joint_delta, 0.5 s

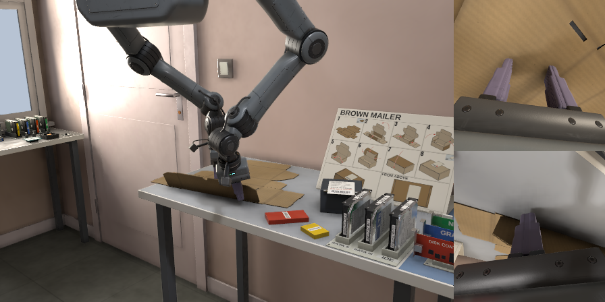R joints 53 17 -147 99 -8 -66 121, 219 -144 840, 41 -1 -91, -44 88 -21, 0. L joints 43 5 -96 52 -50 -29 67, 384 32 815, 1 -1 -100, 88 48 0, 50. Torso joints 670. Base. Camera -906 -747 1307, 84 48 -25, 49 -87 -3

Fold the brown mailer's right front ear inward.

R444669701471491657312500 L493499492490513504490500 B500500500
